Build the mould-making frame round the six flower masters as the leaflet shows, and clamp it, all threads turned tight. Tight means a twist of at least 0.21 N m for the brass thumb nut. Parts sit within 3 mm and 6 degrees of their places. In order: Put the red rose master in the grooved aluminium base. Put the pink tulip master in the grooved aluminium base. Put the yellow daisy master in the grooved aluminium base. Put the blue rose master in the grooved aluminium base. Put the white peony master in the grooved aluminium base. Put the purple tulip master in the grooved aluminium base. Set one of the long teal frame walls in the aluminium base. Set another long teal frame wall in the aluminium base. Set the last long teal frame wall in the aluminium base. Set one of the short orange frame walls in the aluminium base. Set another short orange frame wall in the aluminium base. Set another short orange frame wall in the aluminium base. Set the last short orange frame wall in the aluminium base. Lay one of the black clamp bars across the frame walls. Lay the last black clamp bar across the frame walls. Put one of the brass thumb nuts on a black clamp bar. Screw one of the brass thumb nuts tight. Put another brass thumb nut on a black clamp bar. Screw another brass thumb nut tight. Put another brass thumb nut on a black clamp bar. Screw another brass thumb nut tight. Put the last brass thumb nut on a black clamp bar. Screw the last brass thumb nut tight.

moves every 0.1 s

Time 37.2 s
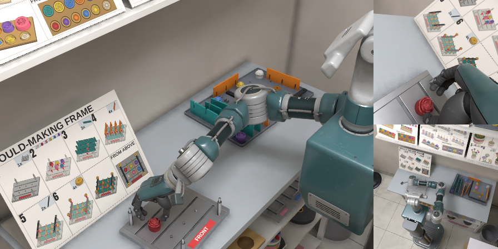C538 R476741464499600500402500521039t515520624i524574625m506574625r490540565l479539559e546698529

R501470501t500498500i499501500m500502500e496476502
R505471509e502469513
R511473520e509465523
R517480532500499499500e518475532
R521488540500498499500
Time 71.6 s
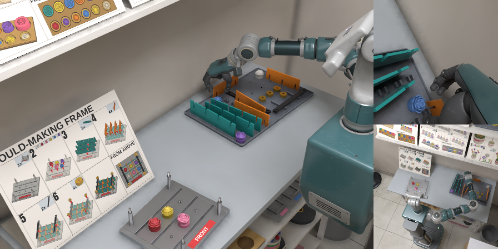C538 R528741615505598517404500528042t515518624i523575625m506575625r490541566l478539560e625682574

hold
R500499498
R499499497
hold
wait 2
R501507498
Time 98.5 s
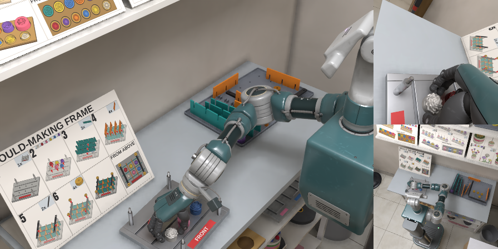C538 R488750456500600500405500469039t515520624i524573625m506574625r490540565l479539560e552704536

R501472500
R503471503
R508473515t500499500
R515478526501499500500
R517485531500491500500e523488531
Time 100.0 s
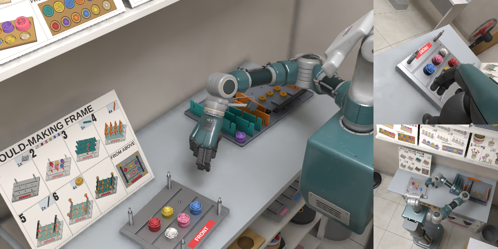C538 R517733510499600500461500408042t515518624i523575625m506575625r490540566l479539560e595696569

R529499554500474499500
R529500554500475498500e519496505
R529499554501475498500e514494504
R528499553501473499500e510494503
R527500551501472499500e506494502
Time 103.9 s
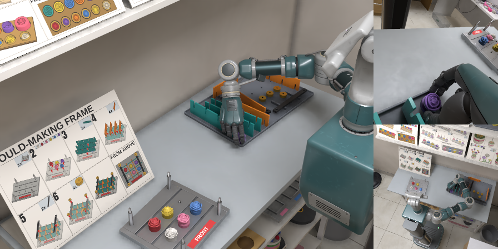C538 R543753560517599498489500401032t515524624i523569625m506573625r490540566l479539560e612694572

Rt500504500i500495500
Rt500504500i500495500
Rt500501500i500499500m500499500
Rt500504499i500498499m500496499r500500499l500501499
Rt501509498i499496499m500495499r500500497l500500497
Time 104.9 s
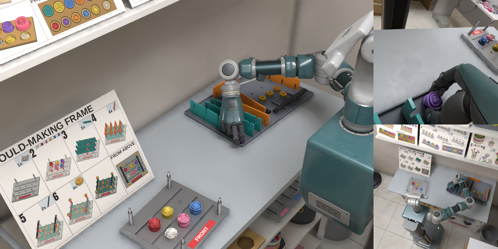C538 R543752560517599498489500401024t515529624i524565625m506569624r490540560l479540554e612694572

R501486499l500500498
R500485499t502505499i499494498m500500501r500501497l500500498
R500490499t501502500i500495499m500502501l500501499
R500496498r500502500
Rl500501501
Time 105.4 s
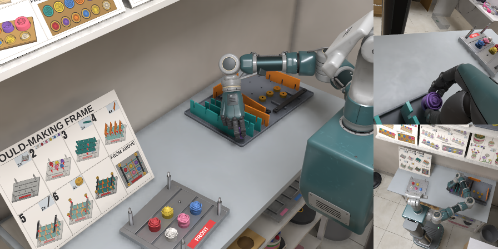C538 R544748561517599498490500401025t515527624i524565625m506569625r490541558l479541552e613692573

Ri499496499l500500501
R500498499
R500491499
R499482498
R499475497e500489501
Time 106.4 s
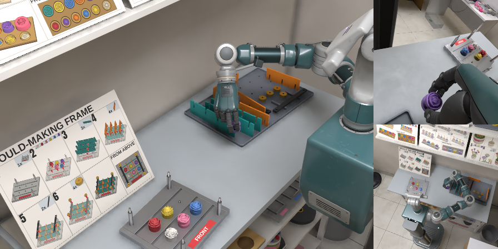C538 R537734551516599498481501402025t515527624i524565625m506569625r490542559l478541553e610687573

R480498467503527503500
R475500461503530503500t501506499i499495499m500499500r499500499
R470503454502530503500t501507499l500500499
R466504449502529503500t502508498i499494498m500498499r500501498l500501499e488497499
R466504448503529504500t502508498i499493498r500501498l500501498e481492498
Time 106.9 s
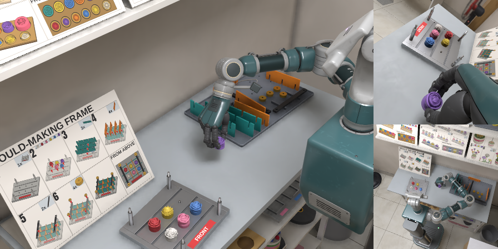C538 R522735529511599496435504424023t516528624i524566625m506568624r490542558l478541552e609687573

R466503447503529504500t502509498i499492498m500498499r500501498
R467503447503528504500
R466503448503528504500i499491498m500498500
R468503451503529504500t501509498
R471504454503530504500
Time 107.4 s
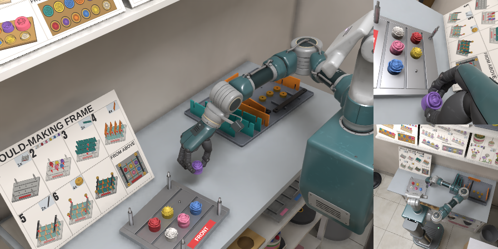C538 R505737504504600497406503465022t515529624i524565626m506567624r490543556l478542551e590682569

R476504462503529504500
R480506469503526504500
R481511471502517503500
R481517471e468512478
R487520479t502508498m500499500r500500499e480511485
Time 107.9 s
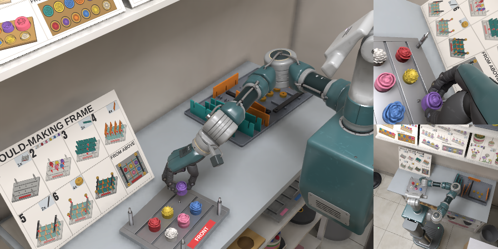C538 R494743489501600500400501495022t515529624i524565626m506567624r490543556l478542551e570686558

R494519489t502506499i499493498m501500500
R499512496t503508498i498492498
Rt502507499i498493498
Rt502504499i499494498m499501500r500500501l501500501
Rr500499502l501499502
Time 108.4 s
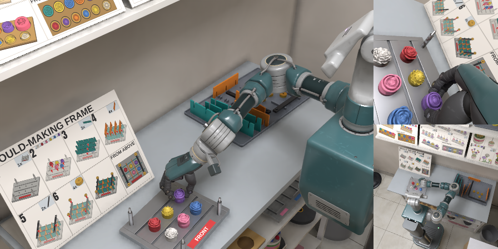C538 R493747488500600500400500495023t516528624i524565625m506567624r490543557l478542551e567689555

R500501499i499495499r500499502
R500504499t501505499r500499502
R500508498i499495499l500500501
R500509498
R501509498
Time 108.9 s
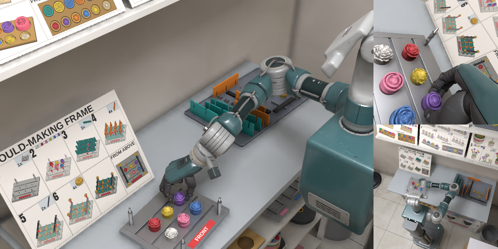C538 R493750487500600500400500495024t516527624i523565626m506568624r490542559l478541553e567691555

R501505499
hold
Rt501506499
R500502499500500500500t501507499i500494499r500501499
Rt501508498m500499500r500501498l500500499
Rt501507499i499495499
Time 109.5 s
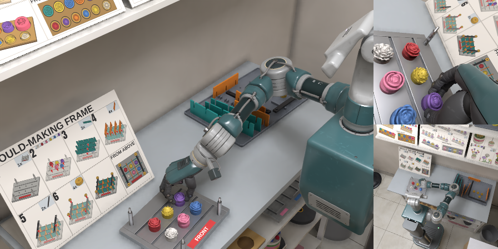C538 R493750488500600500400500495023t516528624i524564626m506567624r490542558l478541553e567692555

Rt500502500i499499500r500499500
Rt500499500i499501500m500501500r500499501l500500501
Rt500499500i500502500m500502500
Rt501498500i500503500m500503500r500500501
Rt501498500i500503500m500504500
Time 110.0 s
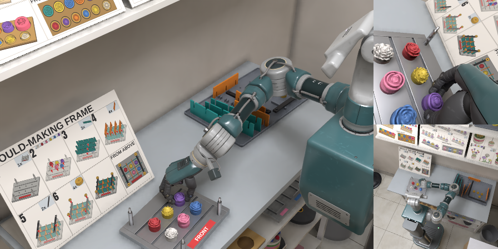C538 R493751487500600500400500495028t516525625i523567626m506569624r490541559l478541553e567692555

Rt500494500i500507500m500506501r500500501l501500501
Rt500494500i500508500r500499503l501499503
Rt499496500i500506500m500502501r500498503l501499504
Ri500501500r500498503l500499504
Rr500500502
Rr500500502
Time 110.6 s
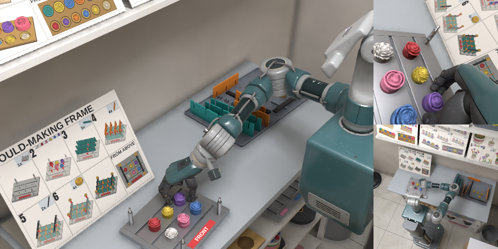C538 R493751487500600500400500495040t515519625i523574626m506574625r490540563l478539558e567692555

Rr500500502l500500501
Rr500500502
hold
R500498499
R500491499
R500484499
R500482498
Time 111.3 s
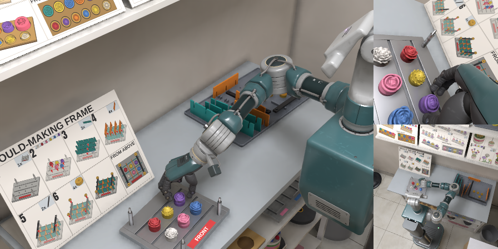C538 R493746488500600500400500495039t515519625i523574626m506574625r490540566l478539559e567690556

R501484498
R501489498
hold
R500500499
hold
hold
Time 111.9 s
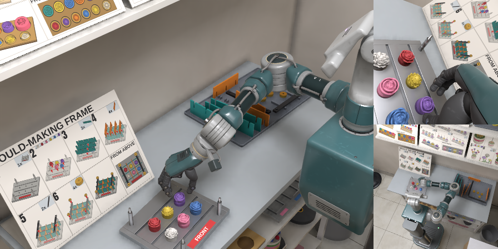C538 R493743487500600500400500495039t515519625i523574626m506574625r490540566l478539559e567688556

hold
Ri500502500m500499500
Rt500493501i499509501m500490495
Rt500482501i496521501m499478479
Rt500473499i495525499m500473461
Rt500476498i494521497m501482458
Ri495511497m501494474
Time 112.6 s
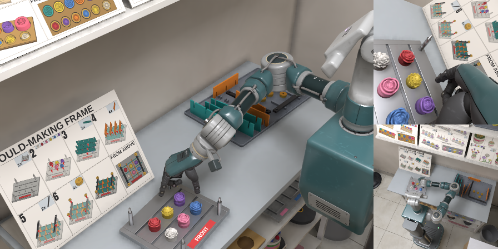C538 R493743487500600500400500495064t515493624i518602625m506544586r490540566l478539559e567688556

hold
Rm500500497
hold
R500494499e500493501
R500485499
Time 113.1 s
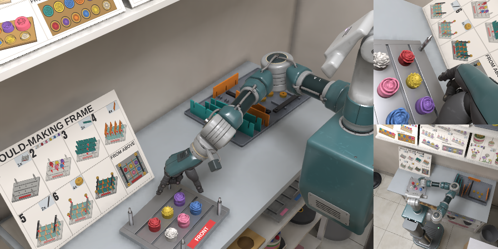C538 R493742487500600500400500495072t515488623i515606624m506544575r490540566l478539559e567687556

R500476499t500510501i500495501
R500472499t500515501i500489502
R504472506t500514500i500487501
R510474517t500512500i500487500
R516480530500497500500t500513500i500488500
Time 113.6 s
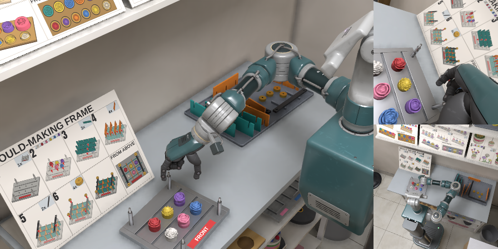C538 R495729491500600500400500494047t515505624i515590625m506544575r490540566l478539559e570680559

R521488539500491500500t500514500i500488500
R525495545500487500500t500512500i500487500
R527499550500486500500t500510500i500488500
R528501551499486500500t500508500i500488500e561500521
R529502552499487500500t500508500i500488500e559500516
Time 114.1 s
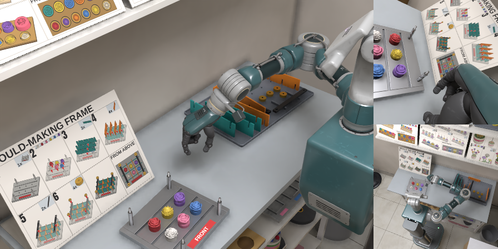C538 R508726514499600499403499474019t515523624i515571625m506544575r490540566l478539559e597679571

R529501553500488500500t500508500i500495500e557501511
R529502553500488500500t500503500i500495500
R528501553500488500500t500503500
R528502553500488500500t500502499i500495499m500500499l501500500
R528502553500487500500t500501500i500499500
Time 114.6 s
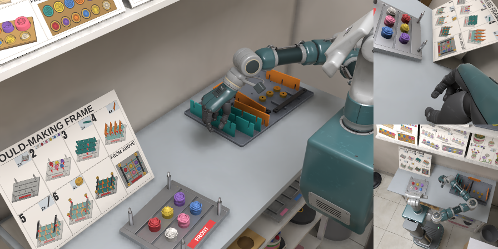C538 R523727542498600498411498455008t515530624i515562625m506544574r490540566l479539559e623682574

R529502553500487500500t500501500
R529502553500487500500e524504497
R529502552500487501500m500500501e516500498
R527503550501486501500
R525505547501485500500
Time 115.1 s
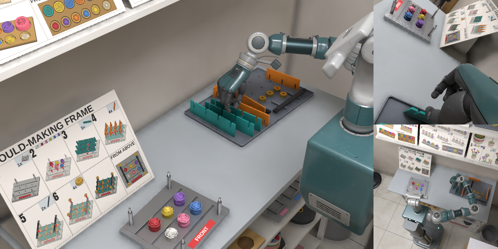C538 R538728570497600497424496436007t515531624i515562626m506544574r490540566l479539559e634684572

R522509541500488500500
R519518534
R514522523501498499500
R507522510
R501517501
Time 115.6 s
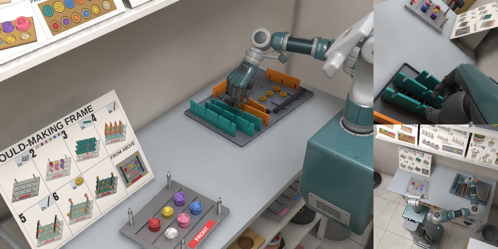C538 R546737586498600497431496428007t515531624i515562626m506544575r490540566l479539559e634687572

hold
hold
R500499499
hold
R500503499
R500511499
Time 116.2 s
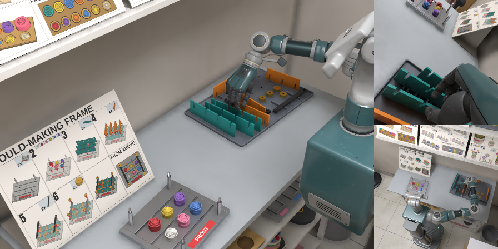C538 R546740586498600497431497428007t515531624i515562626m506544575r490540566l479539559e634688572

R500516499
R500516499
R500511498
hold
hold
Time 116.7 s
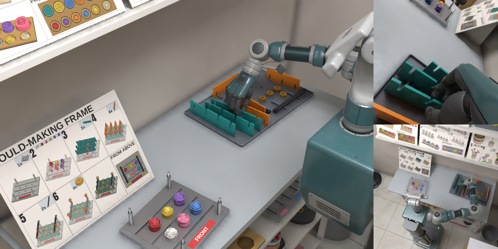C538 R546746586498600497431497428007t515531624i515562626m506544575r490540566l479539559e633691572

R501499499
Rt500504500i501494500
hold
Rt500504500i501494500
Rt500504500i500494500
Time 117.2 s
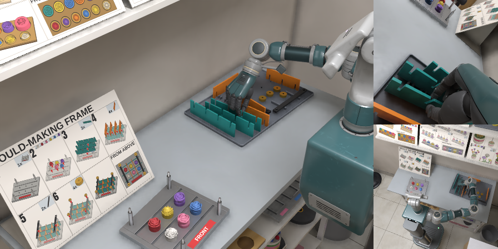C538 R546746586498600497431497428001t515535624i516557626m506544575r490540566l479539559e633691572

Rt500504500i500494500
Rt500504500
Rt500502499i501495498
Rt500506498i501492497m500500498r500501499l500500499
R500497499t501507497i502491497m500500497r500500497l500500497
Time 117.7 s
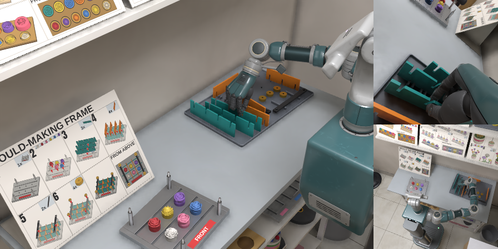C538 R546746586498600497431497428000t515536624i516553626m506544574r490540565l479539559e633691572

R500493498m500500497
R500488498m500500497r500500497l500500497
R500485498m500500497r500500497
R500487499i500493498m500500497r500500497l500501498
R500493499
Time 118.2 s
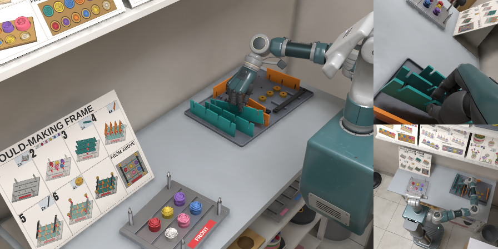C538 R546741586498600497431497428000t515537624i517552626m506544569r491540560l479540555e634689572

Rm500500497r500501498l500501498
hold
hold
R500489498m500501498r499501499l500500499
R500479498
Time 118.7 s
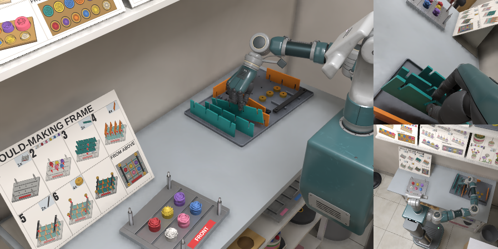C538 R546740586498600497431497427000t515536624i516552626m506544566r490541558l478541553e634689572

R500473499
R500473499e499489501
R500473499
R499472497
R496471492
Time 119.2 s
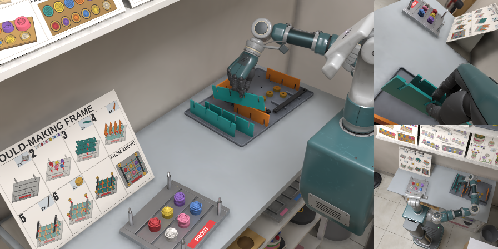C538 R546726586498600497431497428000t515536624i516552626m506545565r490541558l478541552e634684573

R492471486
R485477476500502501500
R480486467501506501500
R476493460503516501500e505494500
R474496456504525502500
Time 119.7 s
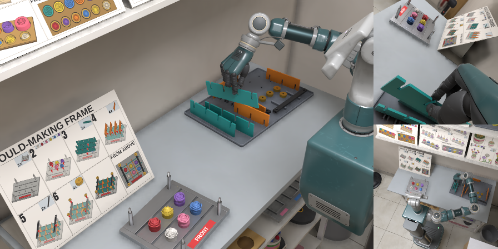C538 R538717574497600499424498435000t515536624i516552626m506545565r490541558l478541552e633681573

R471498449504527503500
R467500444503524503500
R464501442503522503500
R463501442503522502500e463488503
R464500442503523502500e452486501
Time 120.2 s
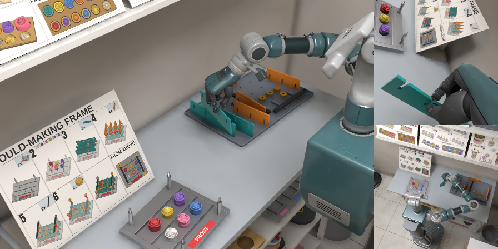C538 R521717547496600507404498472000t515536624i516552626m506545565r490541558l478541552e623677574

R465500441503523503500e442487497
R465500442503522503500e433488491
R465501442503522502500
R464500442504523502500
R464501442504523502500
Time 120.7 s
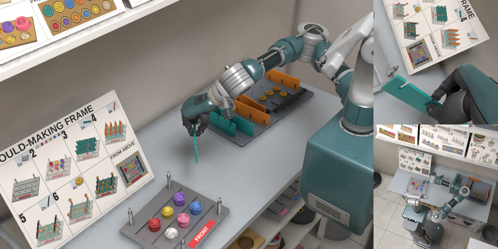C538 R502717518497599515401495511000t515536624i516552626m506545565r490541558l478541552e587670567

R464501442503523503500e421490452
R465501443503523502500
R467501445504525502500
R469502448504526502500
R473505454504522503500
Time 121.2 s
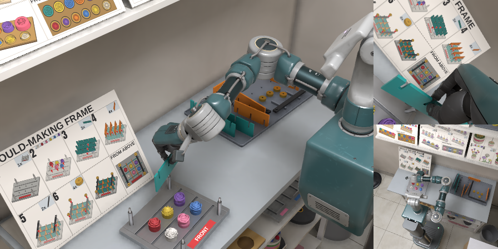C538 R484718491502598521415491552000t515536624i516552626m506545565r490541558l478541552e550668537

R477508461503516502500e468505445
R482515469502508501500e479509459
R486521476e486511470
R493525486e492515484
R498525495e497520496
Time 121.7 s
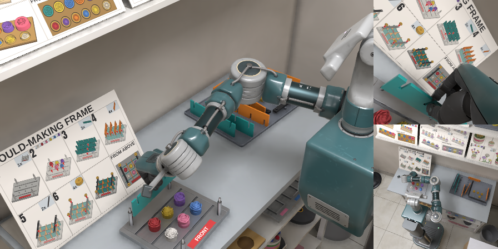C538 R475727476504597524423488563000t515536624i516552626m506545565r490541558l478541552e539673517

R501524500e499528502
R501523500t502508498i501494498r500501499
R501521500e501531501
R502519499500500501500e501530500
R502512500e501520500
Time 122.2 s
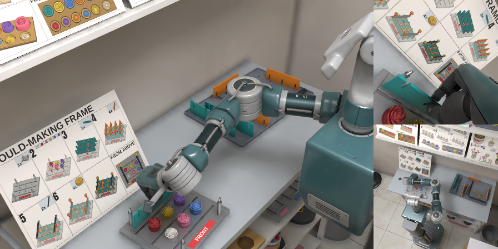C538 R475739476504597523423488563000t516536624i517551625m506545565r490542557l478541552e539687517

R501504500
hold
hold
hold
hold
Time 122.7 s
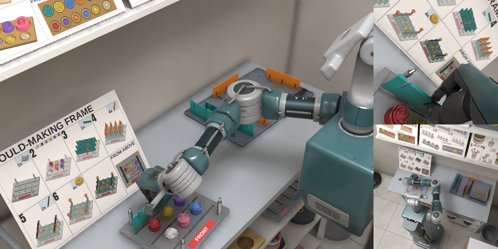C538 R475740476503597523423487563000t516536624i517551625m506545565r490542557l478541552e539689517

R502499500
R502499501
hold
hold
hold
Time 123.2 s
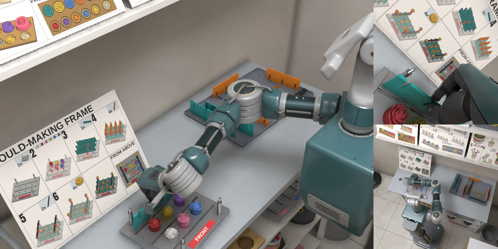C538 R475740476503597523424487563000t516536624i517551625m506545565r490542557l478541552e540689518

R501501499500500498500
R501503499501500496500
R501505500501500495500
R501505500501499495500
R501504500
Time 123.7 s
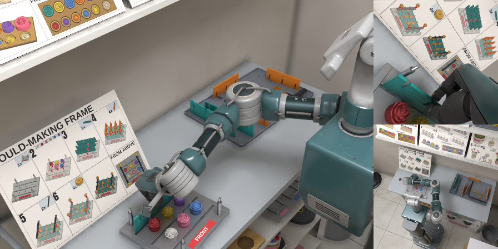C538 R476742476509597524422492563000t516536624i517551625m506545565r490542557l478541552e539689516

R501503500
R501503499
R500503499
R500502498
R500501498
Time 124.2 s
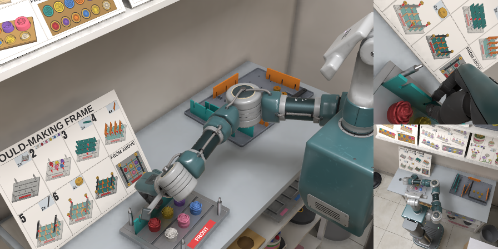C538 R475744476510596525422492562000t516536624i517551625m506545565r490542557l478541552e539690516

R501501499498500501500
R502502500497500502500
hold
hold
hold
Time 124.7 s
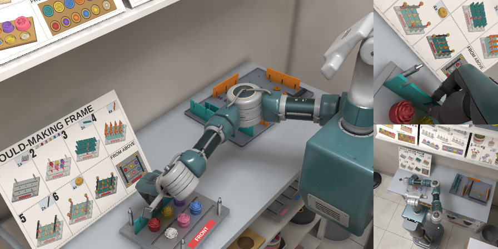C538 R475744476508597522422492562000t516536624i517551625m506545565r490542557l478541552e539691517

Rt501504499i501498500
Rt501500500i500501500
Rt500499500
Rt500498500i499500500
Rt500497500i500501500
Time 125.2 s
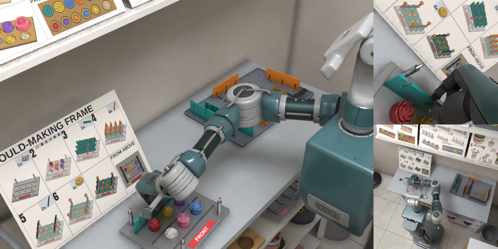C538 R475745476508597522422492563000t516534624i516554626m506545565r490542557l478541552e539691517

Rt500497500i500502500
Rt500495500i499510500m500499504r500498502l500499502
Ri499511500m500500506r500499504l500499504
Rt500498500i499507499m500500506l500499503
Rt499501500m500499505r500500502
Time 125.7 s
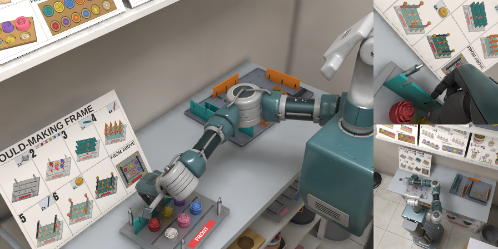C538 R475745476508597522422492563008t516529624i516561625m506544571r490541561l478540556e539691517

Rt500503500r500500502l501500502
Rt500503500m500500502r500500502
Rt500502500m500500501r500500502
Rr500500502l500500502
Rr500500502
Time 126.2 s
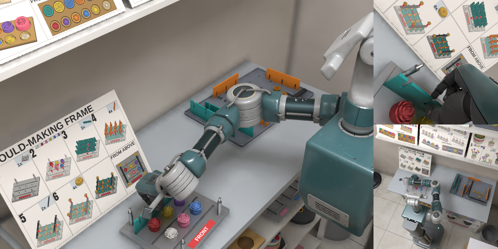C538 R475745476508597522422492563005t515532624i515561625m506543574r490541564l478539558e539691517

Rr500500502
Rl501500501
R501494500r500499501
R501484500
R501475500t500499500i500501500
R501471500
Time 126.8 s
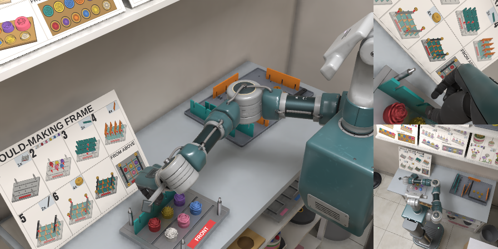C538 R475737476508597522422492563006t515532624i516562625m506543574r490540566l479539559e539689517

R504470506e501483507
R510472516e507479520
R516477527499497500500
R520486532498490500500
R523494538497482499500
